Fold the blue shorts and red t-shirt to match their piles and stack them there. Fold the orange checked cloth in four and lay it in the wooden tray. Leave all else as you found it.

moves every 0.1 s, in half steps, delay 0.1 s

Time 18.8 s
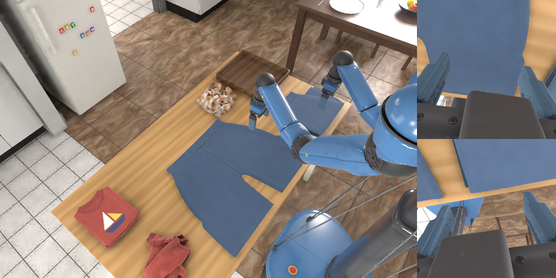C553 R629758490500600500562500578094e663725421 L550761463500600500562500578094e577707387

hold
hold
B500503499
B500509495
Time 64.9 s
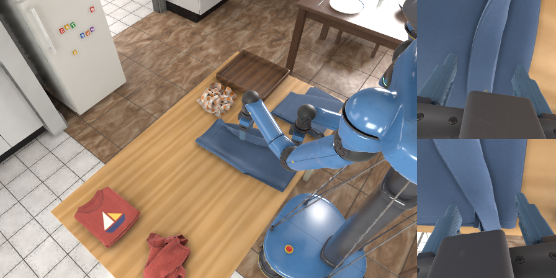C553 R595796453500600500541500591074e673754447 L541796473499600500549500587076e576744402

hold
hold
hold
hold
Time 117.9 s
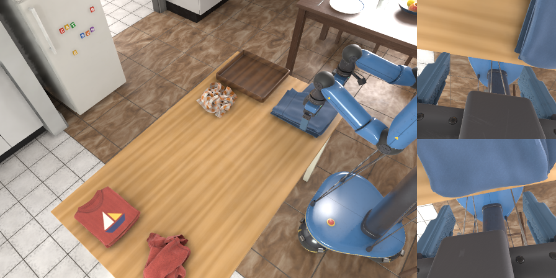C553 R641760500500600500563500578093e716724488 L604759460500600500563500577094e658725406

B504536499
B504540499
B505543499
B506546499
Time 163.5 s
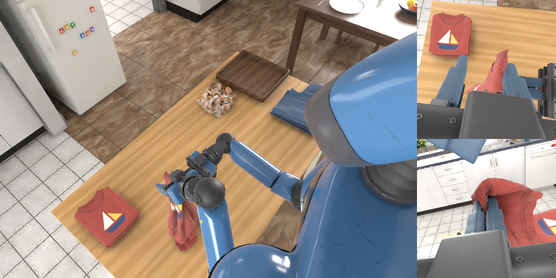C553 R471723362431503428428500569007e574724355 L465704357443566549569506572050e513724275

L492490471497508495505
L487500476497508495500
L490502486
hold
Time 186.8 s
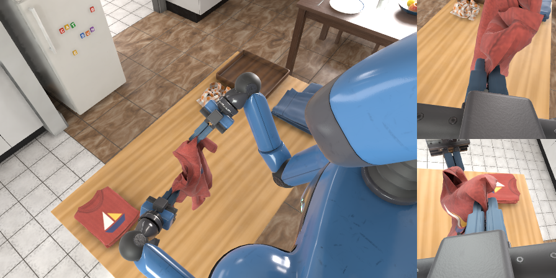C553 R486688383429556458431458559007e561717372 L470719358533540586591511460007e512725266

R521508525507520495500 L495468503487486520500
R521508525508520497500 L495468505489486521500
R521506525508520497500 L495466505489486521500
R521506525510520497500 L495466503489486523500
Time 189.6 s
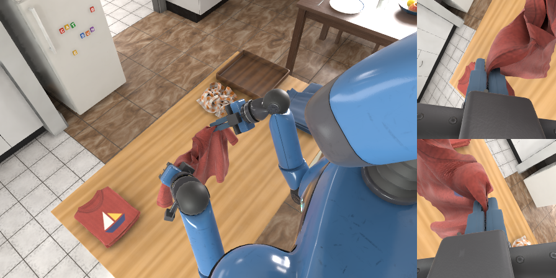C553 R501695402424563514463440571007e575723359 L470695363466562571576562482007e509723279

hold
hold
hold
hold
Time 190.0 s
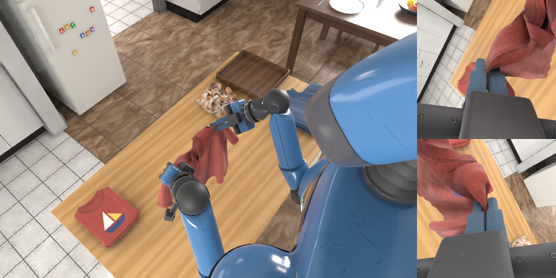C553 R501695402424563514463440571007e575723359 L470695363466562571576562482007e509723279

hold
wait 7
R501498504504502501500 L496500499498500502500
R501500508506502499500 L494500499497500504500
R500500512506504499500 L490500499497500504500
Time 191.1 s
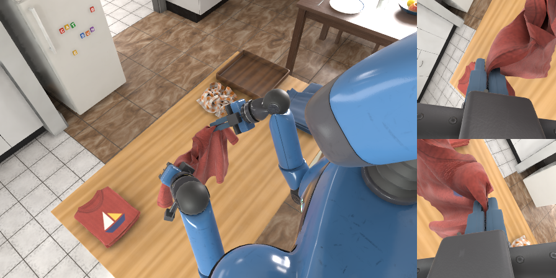C553 R501695402424563515464439571007e575723358 L469695363466563570576562481007e509723279

R500500516508504499500 L488500500495500503500
R502502516510504497500 L486500500493500503500
R502502516508504497500 L486500500495500503500
R500500514506504499500 L488498500497500504500
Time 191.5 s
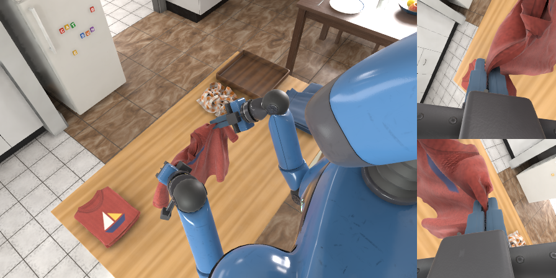C553 R501695406425563521465435568007e575723358 L467695363464564568574564479007e507723281

R501498510506502501500 L492498499497500504500
R501498504504500501500
hold
hold
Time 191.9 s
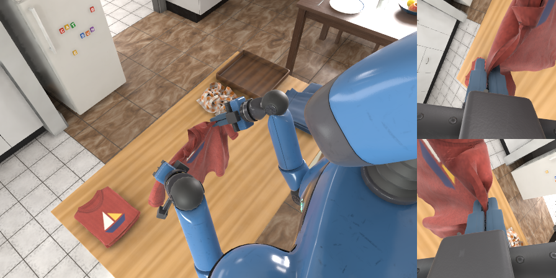C553 R501695408426562524466433566007e575723358 L465695363463564567573565478007e507722282

hold
hold
hold
hold
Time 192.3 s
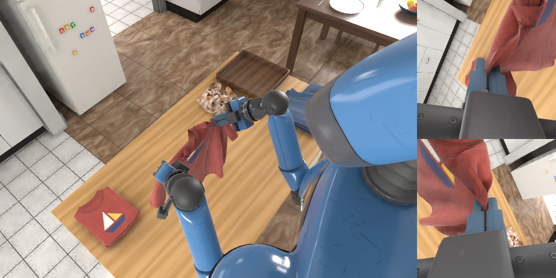C553 R501695408426562525466433566007e575723358 L465695363463564567573565478007e507722282

hold
hold
hold
hold
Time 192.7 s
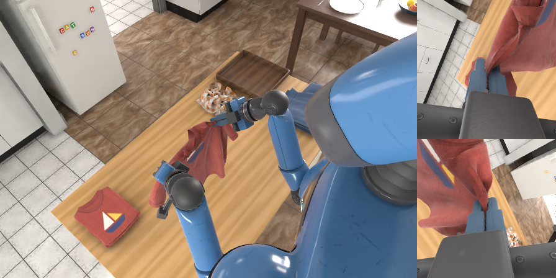C553 R501695408426562525466433566007e575723358 L465695363463564567573565478007e507722282

hold
hold
hold
hold
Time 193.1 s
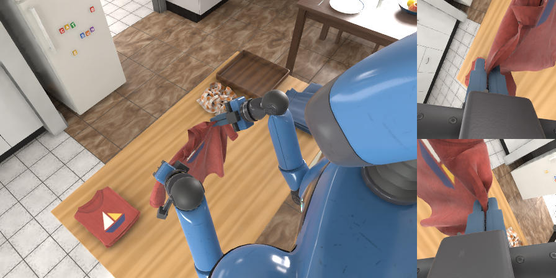C553 R501695408426562525466433566007e575723358 L465695363463564567573565478007e507722282

hold
hold
hold
hold
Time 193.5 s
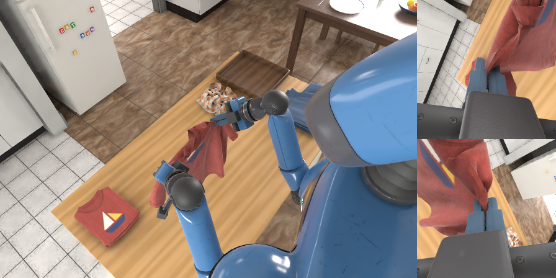C553 R501695408426562525466433566007e575723358 L465695363463564567573565478007e507722282

hold
hold
R498500498500500500512
R496500497500502500540 L502498502
R496500497500502500540 L503498505500500498500
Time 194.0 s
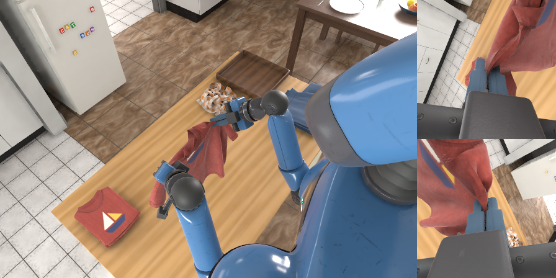C553 R501695408426562525466433566009e575723358 L465695363463564567573565478007e507722282

R498500498500500500540 L505496505501502494500
R502502498498500500500 L505494507503502492500
R506502503496500501513 L505494507503502492500
R514502512492498503500 L505492505504506488500
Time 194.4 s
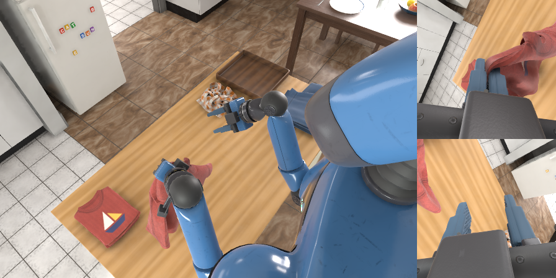C553 R501695408426562524466434567055e575723358 L466695365466565568576562478007e506722284

R525506520483496506500 L507490505502508484500
R533508527477494509500 L505490505501510480500
R538510534473494508500 L507488505503512476500
R540512534468492510500 L507488505504514474500
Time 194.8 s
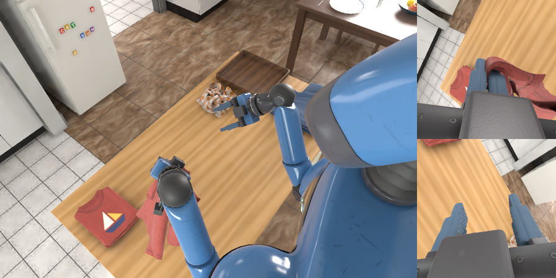C553 R507697412422561513467442574058e577723360 L467692366480568571582552474007e502720287

R538514532466490511500 L505488505501516476500
R529514524468490510500 L506488503501516478500
R522514517470490510500 L506490503503514480500
R511514510475490508500 L507492505503512482500
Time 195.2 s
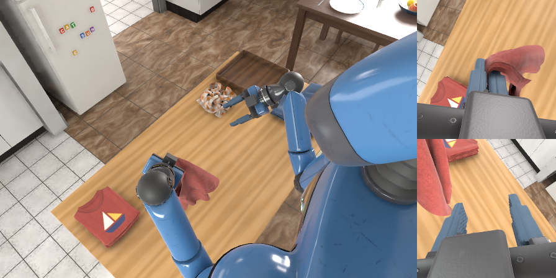C553 R514700419417555492465459584058e579722367 L468690367501568573586537465007e495718290

R504518501477490507500 L507492505502512484500
R500522498477488507500 L507492505504512486500
R500526500477486507500 L507494505504512488500
R500530498477486507500 L509494507502512488500
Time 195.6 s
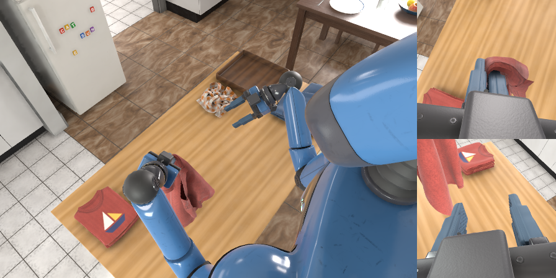C553 R515705420415547475459473587058e580721369 L470689368515566574586528457007e491717291

R498532498479486509500 L509492507502510488500
R498536498479486509500 L509494507504510488500
R498540498479484507500 L509494507503512490500
R499542496481482507500 L509494507503510490500
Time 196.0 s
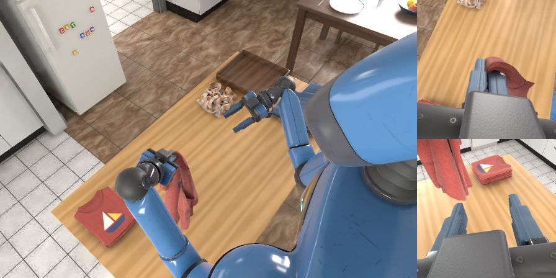C553 R515712419416535458451486586058e580721371 L472687370527562573584521451007e489715292

R497544493481482507500 L509494507503510490500
R495548493481482507500 L509496509503510492500
R491546493483484508500 L511496510503510492500
R493528495491492505500 L511496508503510492500
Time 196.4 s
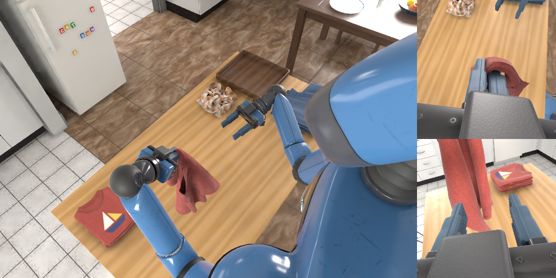C553 R514723418422522442439495579058e579720375 L474686372537559572581517444007e487715293

R498508498498498502500 L509496507503508494500
L506498503
L504498499
hold
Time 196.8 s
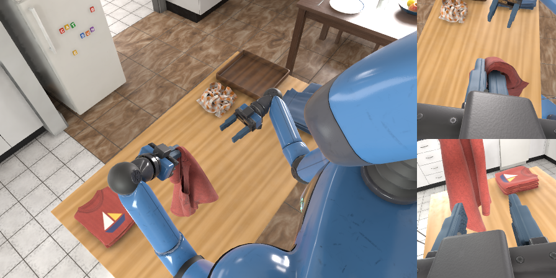C553 R513725418423519439438496578058e578719376 L476686373542556571579515441007e486714294

R500500500
hold
hold
hold
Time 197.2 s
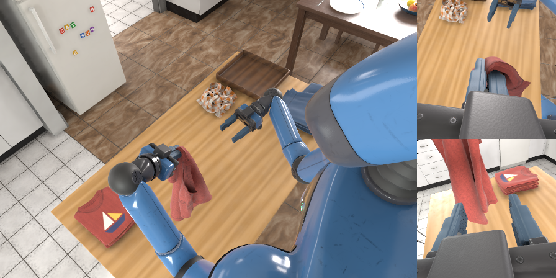C553 R513725418423519439438496578058e578719376 L476686373542556571579515441007e486714294

hold
hold
hold
hold
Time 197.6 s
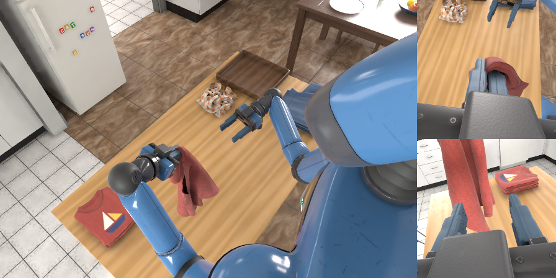C553 R513725418423519439438496578058e578719376 L476686373542556571579515441007e486714294

hold
hold
hold
hold
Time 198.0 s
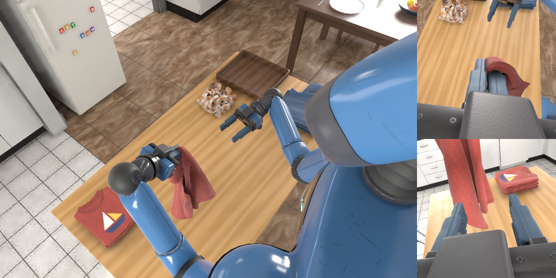C553 R513725418423519439438496578058e578719376 L476686373542556571579515441007e486714294

hold
hold
hold
hold
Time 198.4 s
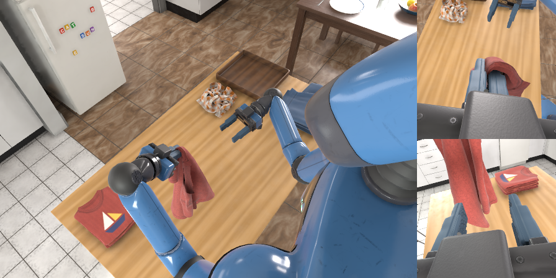C553 R513725418423519439438496578058e578719376 L476686373542556571579515441007e486714294

hold
hold
hold
hold
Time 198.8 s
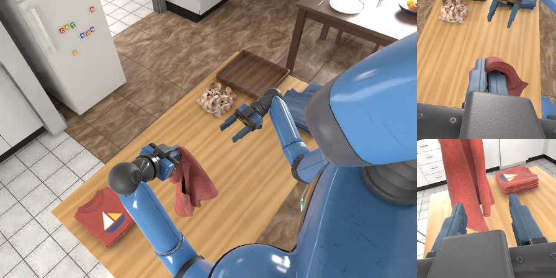C553 R513725418423519439438496578058e578719376 L476686373542556571579515441007e486714294

hold
hold
hold
hold
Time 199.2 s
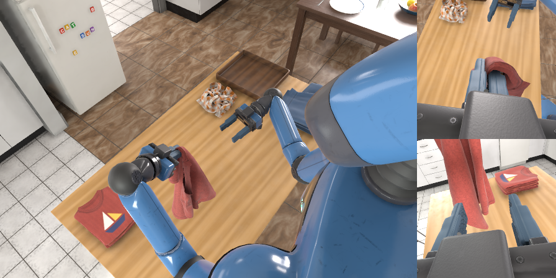C553 R513725418423519439438496578058e578719376 L476686373542556571579515441007e486714294

hold
hold
hold
hold
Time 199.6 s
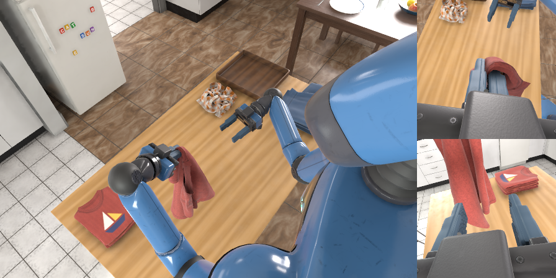C553 R513725418423519439438496578058e578719376 L476686373542556571579515441007e486714294

hold
hold
hold
hold
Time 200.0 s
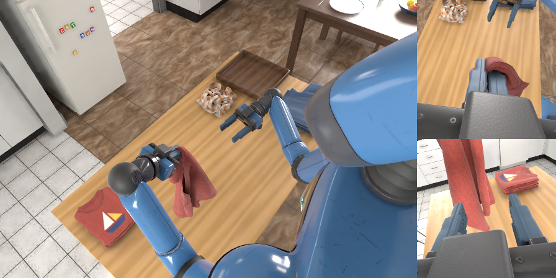C553 R513725418423519439438496578058e578719376 L476686373542556571579515441007e486714294

hold
hold
hold
hold
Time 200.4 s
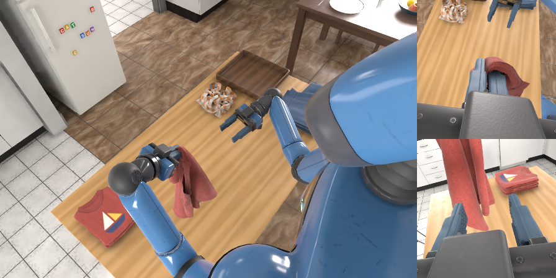C553 R513725418423519439438496578058e578719376 L476686373542556571579515441007e486714294

hold
hold
hold
hold
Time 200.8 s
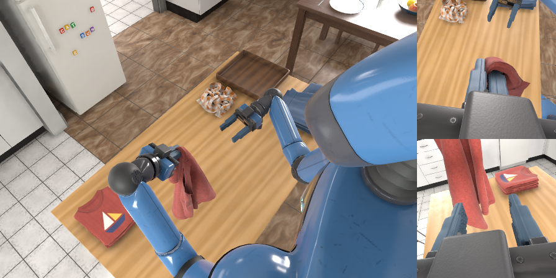C553 R513725418423519439438496578058e578719376 L476686373542556571579515441007e486714294

hold
hold
hold
hold
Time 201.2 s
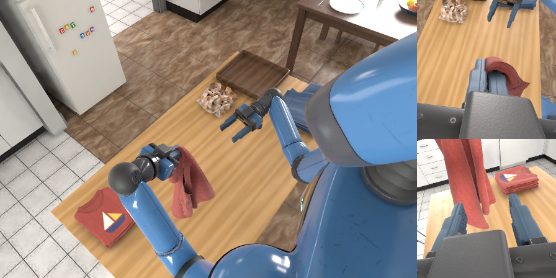C553 R513725418423519439438496578058e578719376 L476686373542556571579515441007e486714294

hold
hold
hold
hold
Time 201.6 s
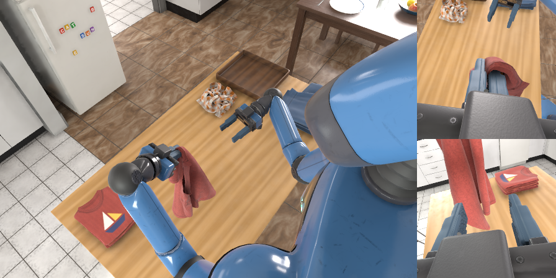C553 R513725418423519439438496578058e578719376 L476686373542556571579515441007e486714294

hold
R501502490500504500500 L498498502
R503506480500508502497 L495498505
R505508468499514504500 L493498507
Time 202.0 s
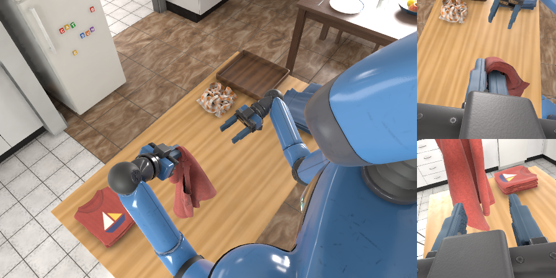C553 R513726416421519441439496579058e578720374 L475686374542556571579515441007e486714294

R504508460499518506500 L491498507498500500500
R504508456497518506500 L491498507
R504508458497518506496 L491500509500498500500
R502508458499518504500 L491500509
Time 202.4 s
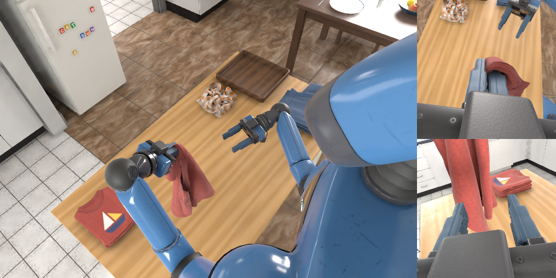C553 R514728408414516452451495587051e582723360 L473686375542557571579514441007e485713296

R500508458499518504500 L491498509500498502500
R500508458499518504500 L491498509
R500508458499518504497 L493500507500498500500
R498508457497518504500 L493500507502496500500
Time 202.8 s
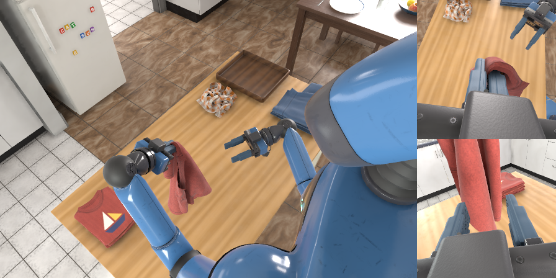C553 R514730398407513465464494593048e586725343 L471686378541557571580515442007e484712297

R499506464497516504500 L493498507
R501504478500510502500 L493498505500498500500
L493500505500496500500
hold
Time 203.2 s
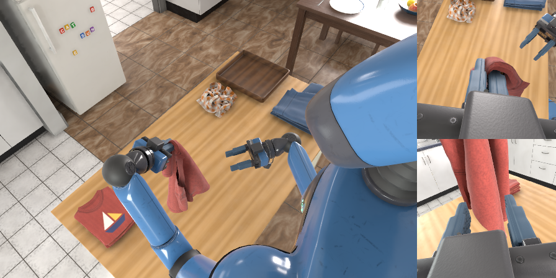C553 R514731392404511474473494596048e590723330 L470686379539557573582515444007e484712298

L499500504
hold
hold
R500498498
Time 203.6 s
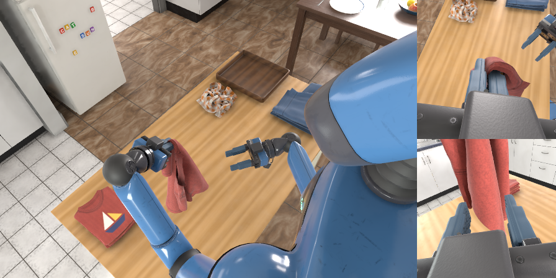C553 R514731392404511474473494596048e590723330 L469686380538557573582516445007e484712298

hold
L500498498
L500498498
hold
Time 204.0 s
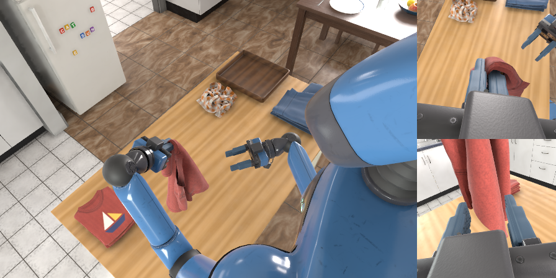C553 R514731392404511474473494596048e590723330 L469686379538557573582516445007e484712297

hold
R500498498
hold
hold
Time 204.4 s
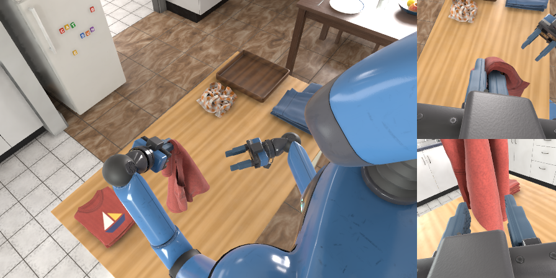C553 R514731392404511474473494596048e590723330 L469686379538557573582516445007e484712297

R500500500
hold
hold
hold
hold
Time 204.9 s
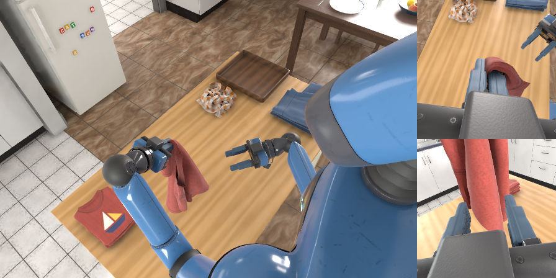C553 R513731392404511474473494596048e590723330 L469686379538557573582516445007e484712297

hold
hold
hold
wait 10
L500500500500494500500
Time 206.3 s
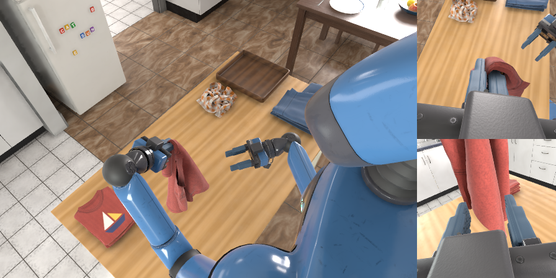C553 R513731392404511474473494596048e590723330 L469686379538557573582516445007e484712297

L500500500500488500500
L500498500500482500500
L498498500500478502500
L498500500500476502500
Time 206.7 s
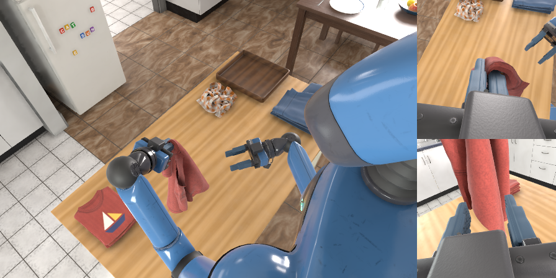C553 R513731392404511474473494596048e590723330 L469686379532557576586516452007e486713296

L498500502502476500500
L496498501502476500500
L496500499500476500500
L498500502500476500500
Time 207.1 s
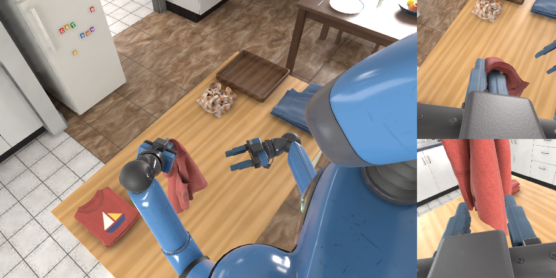C553 R514731392404511474473494596048e590723330 L468686380517557581594517469007e490715294

L498500502500478500500
L498498500500478500500
L498500500500478498500
L500500500500480498500
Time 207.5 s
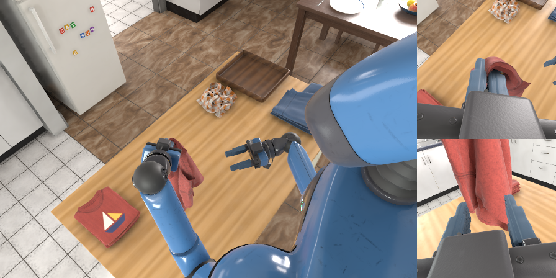C553 R513731392404511474473494596048e590723330 L468686380502557582598517486007e494717293

L500500500500480498500
L498498500500480500500
L498498500500480500500
L500500500500480500500
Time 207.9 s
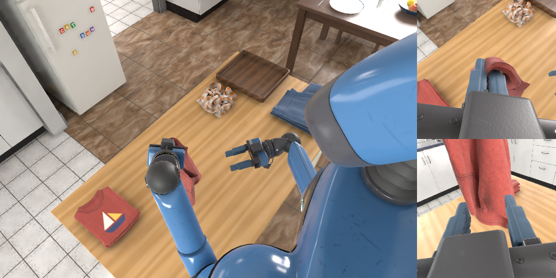C553 R513731392404511474473494596048e590723330 L467686380490557582599515502007e498718293

L500500498500480500500
L498498498502482502500
L498498500502482502500
L500500500500482500500
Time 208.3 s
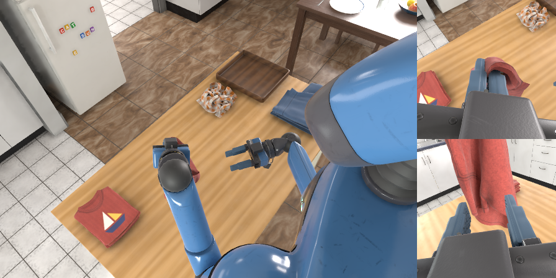C553 R513731392404511474473494596048e590723330 L467686380477556579597516516007e501719293

L500500500500482500500
L500500500500482502500
L500498500500484502500
L500498500500486500500
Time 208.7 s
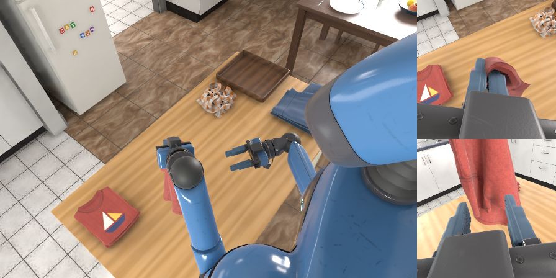C553 R513731392404511474473494596048e590723330 L467686380466556575594516530007e504719293

L498500500500486500500
L498500498500486500500
L500498500500486498500
L500498500498488498500
